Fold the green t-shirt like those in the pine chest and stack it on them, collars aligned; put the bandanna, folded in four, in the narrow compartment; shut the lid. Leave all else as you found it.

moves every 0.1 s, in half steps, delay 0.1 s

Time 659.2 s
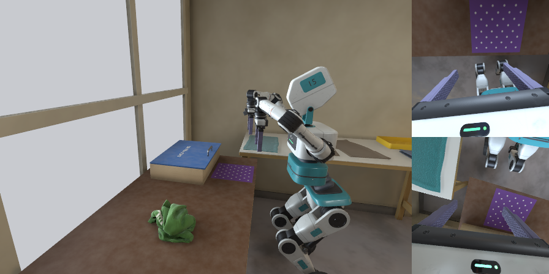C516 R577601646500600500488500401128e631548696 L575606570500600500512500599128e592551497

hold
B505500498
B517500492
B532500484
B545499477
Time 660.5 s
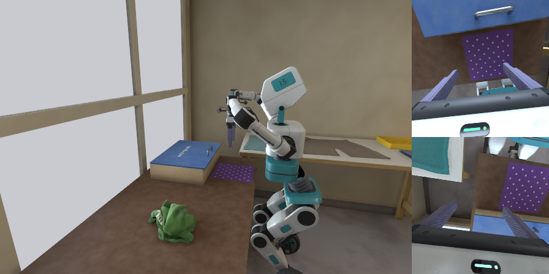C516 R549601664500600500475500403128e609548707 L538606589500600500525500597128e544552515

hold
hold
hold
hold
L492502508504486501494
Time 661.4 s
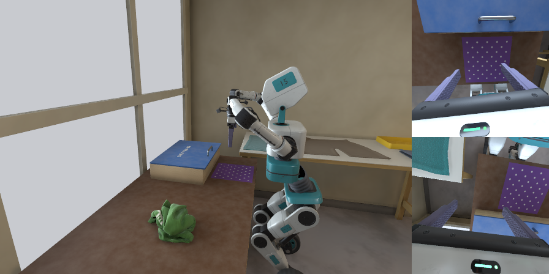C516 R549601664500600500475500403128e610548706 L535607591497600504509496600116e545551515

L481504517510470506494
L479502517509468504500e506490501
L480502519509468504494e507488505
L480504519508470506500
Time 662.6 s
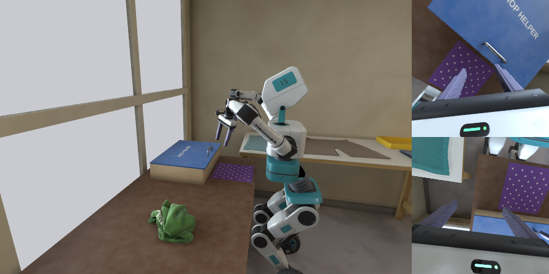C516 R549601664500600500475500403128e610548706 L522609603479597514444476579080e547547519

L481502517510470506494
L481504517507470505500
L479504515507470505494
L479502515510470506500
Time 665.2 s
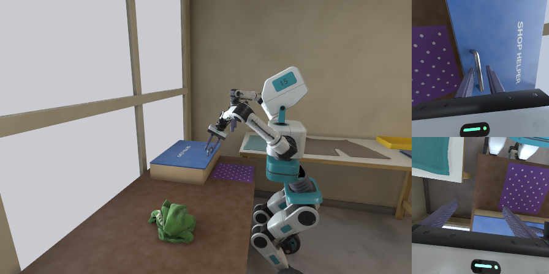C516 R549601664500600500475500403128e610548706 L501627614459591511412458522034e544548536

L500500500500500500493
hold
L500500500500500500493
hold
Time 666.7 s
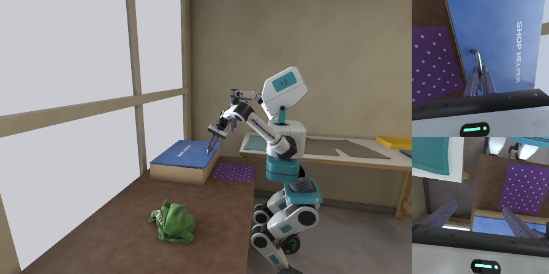C516 R549601664500600500475500403128e610548706 L502625614459591511412458523012e545547536

L482446504503498512500
L479436505505498515500
L473432506506498517500
L473436506505498515500
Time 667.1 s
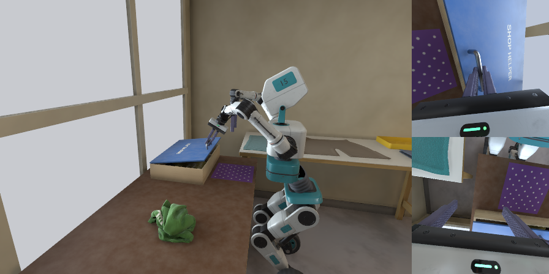C516 R549601664500600500475500403128e610548706 L499614615452587512416451522012e548543535

L479458505
L488482503
hold
hold
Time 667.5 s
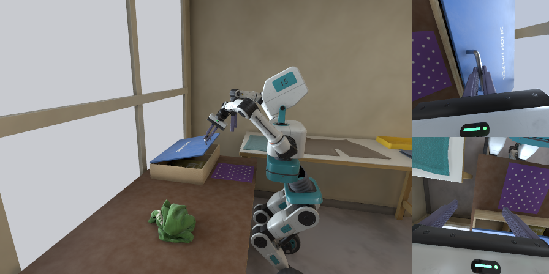C516 R549601664500600500475500403128e610548706 L497608616449585513418447521012e550542534

R479496499503500514484 L482470504502498510500
R458494497508500527468 L471444507504498516500
R448494497509500533500 L463430508505498515500
R442494499509500533460 L458430512505498515500e514488507
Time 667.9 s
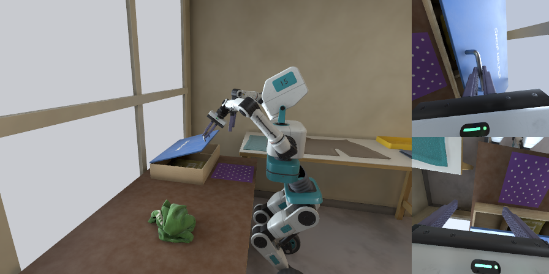C516 R542600663483599504475500403117e611547706 L493599617443581515422441521012e552540535

R438492500509500533462 L452430513506498517500e513488513
R438492500508500533468 L448430514506498517500e509492514
R434490500508500533500 L446434514505498515500
R433490501508500533484e501494494 L444438515505498515500
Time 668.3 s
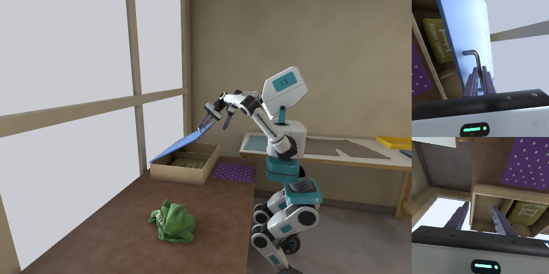C516 R530598663462592510475500403064e611546706 L484586619436575517428434520012e553539537

R432490499509498533500 L440442516505498515500
R433488501510498535484 L438444516505498513500
R433490501508500535500 L436448517504498509500
R433488501508500533494 L440454516504496507500
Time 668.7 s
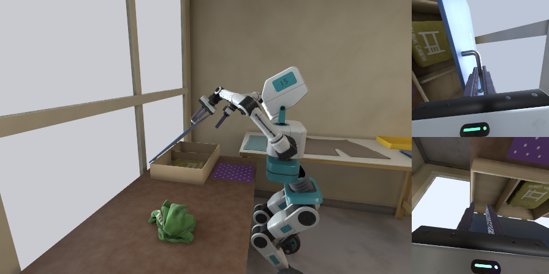C516 R513596663438577516475500403032e610545704 L471573622430569519433428518012e552541544

R437488504509500531500e488496491 L461470509
R444488507509500531493e490496492 L482488504
R450484507507500531500e491500496
R454484506507500529494
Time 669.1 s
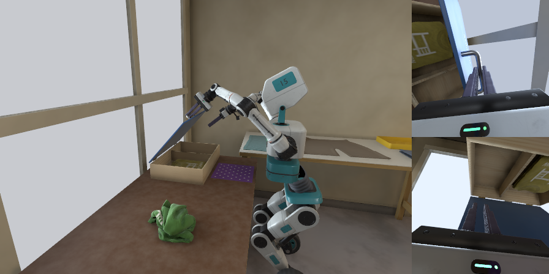C516 R502593663423561520475500403019e607545702 L466569623429568519435426517012e551543548

R456482506509500529500 L498498500500498502500
R458480505509500529495
R462480506507500529500
R467480508507500529494
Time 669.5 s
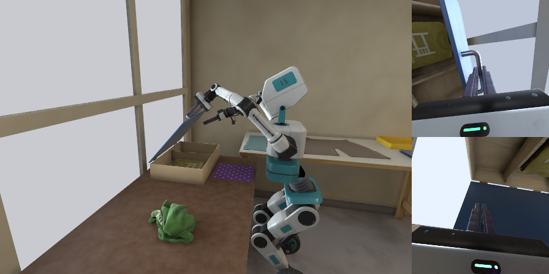C516 R492589664412542523475500403005e604546701 L466569623429568519435426517012e551542548

R473478506509500529500
R479476505508500527500
R488486503504500518500
hold
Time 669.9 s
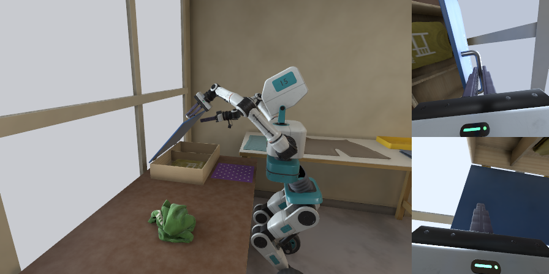C516 R487584665406522524475500403000e600549702 L466569623429567519435426517012e551542548

hold
hold
R488500503
R479500505 L498498500500498502511
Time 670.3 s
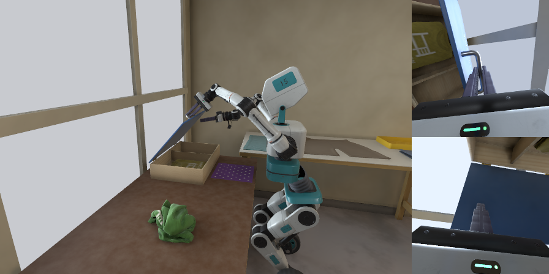C516 R487584666405521524475500403000e599550702 L466569623429567519435426517012e551542548

R484500504
hold
L500500500
hold
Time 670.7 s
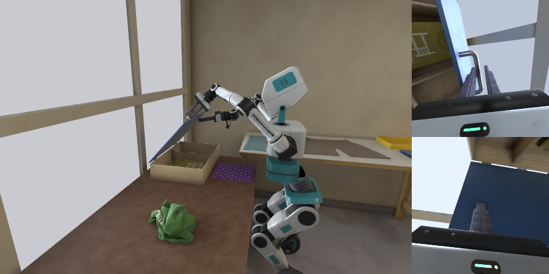C516 R484584666405521524475500403000e598550702 L466569623428567518435426517023e551542548

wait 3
L500498500
L508488498
L520478496
L531466491
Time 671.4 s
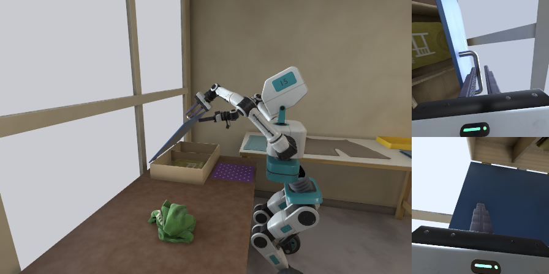C516 R484584666405521524475500403000e598550702 L466569623428567518435426517023e551542548

L539458489
L541458489
L539468489
L537472490
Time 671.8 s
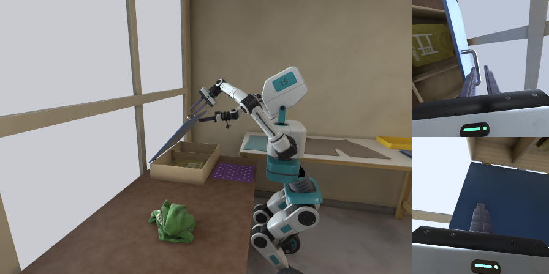C516 R484585666405521524475500403000e598550702 L474560621428567518436425517023e555538545

L535472492
L521484495
L507496496
hold
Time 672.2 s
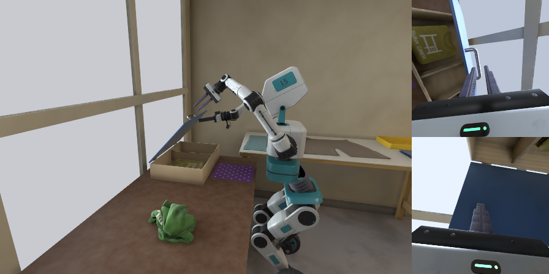C516 R484585666405521524475500403000e598550702 L481555620428567518436425517023e559535543

hold
R482488504501500504500 L509504488495506495500
R467478509 L521508473490514492500
R458476512501500504500e489498488 L523510466488516491500
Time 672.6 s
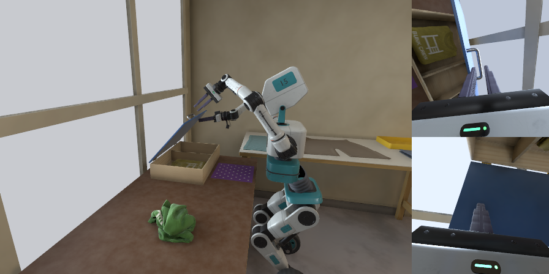C516 R483584666405520524475500403000e598550702 L482555619429568518435427519023e559535541

R452476513503500505500e484500485 L524514468487516489500e501498469
R446476516503500505500e478504484 L524516470487516489500
R440476518501500506500e474508485 L524518468487516489500
R438480516501500506500e470510484 L524520468487516489500
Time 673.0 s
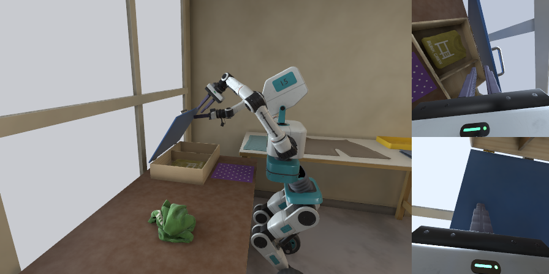C516 R471577669404516525475500403000e593551698 L488558610438576520433435536023e559535532

R438484516501500506500 L524520468487516489500
R438488516501500506500 L524522468486516491500
R438490516501500506500 L524524468486516491500
R444494515501500506500 L523524466487514489500
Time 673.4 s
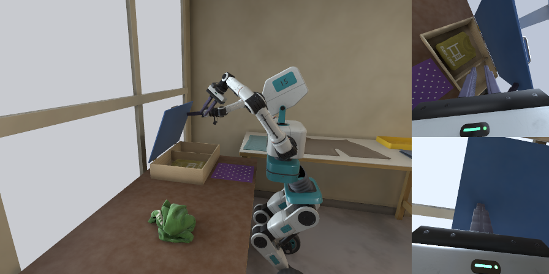C516 R458573673404511525475500403000e585554694 L494563603446582520434445550023e558536525

R448496514501500506500 L523524466487514489500
R454500513 L524524468487516489500
R459500511501500504500 L524524468487516489500
R465500508501500504500 L515526468487516489500
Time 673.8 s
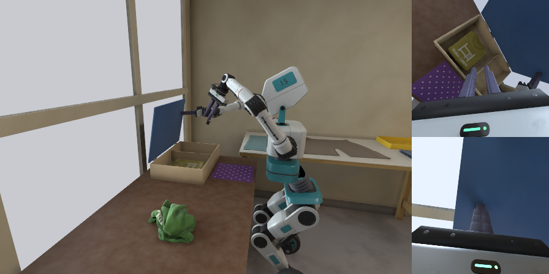C516 R448572675404508525475500403000e580557691 L499567597454587518436454561023e557537521

R469502507501498504500 L507528470487516489500
R471502507 L502528473488516491500
R475504506500500502500 L498528474486516491500
R479502505501500504500 L496528474485516489500
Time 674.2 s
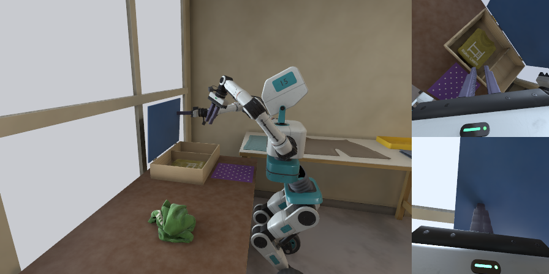C516 R441572677403506524476500403000e576561688 L501573590463592514441465573023e555540517

R479504507 L496530474487514489500
R481502506500500502500 L496530472488514491500
R486502503 L496528474488514492500
R492502502 L498518484492510494500
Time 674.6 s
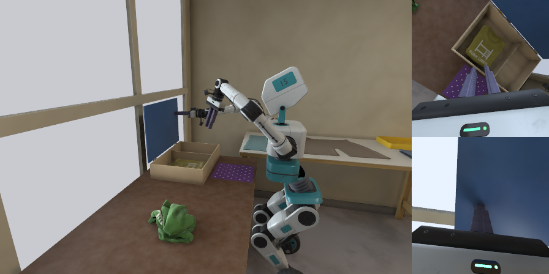C516 R436573678403504524476500403000e573564686 L500580584472596509448477582023e552543516

hold
R500500500 L500500500
hold
hold
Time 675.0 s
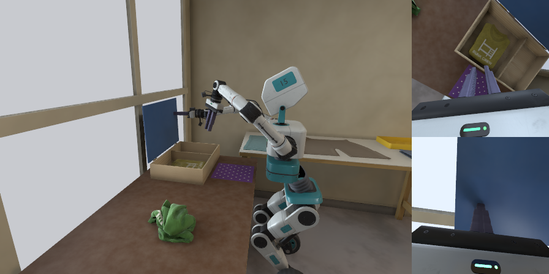C516 R435573679403504524476500403000e572565685 L500582582475597507451482585023e551544516

R492500502
R484500504
R485500505
R490500502
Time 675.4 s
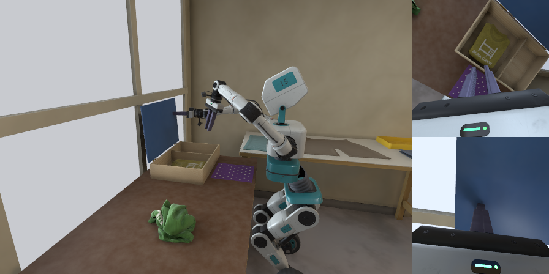C516 R433573679403504524476500403000e571565684 L500582582475597507451482585023e551544516

R496500501
hold
R504500499
R508500498
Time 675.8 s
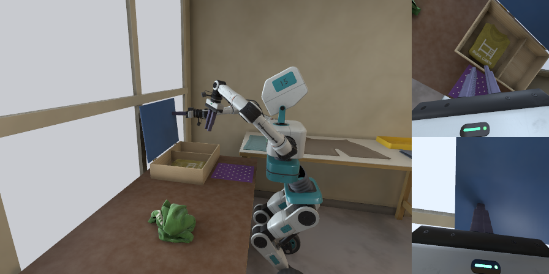C516 R432573679403504524476500403000e570566683 L500582582475597507451482585023e551544516

R514500497
R520500496
R527498494
R529500493e520482516
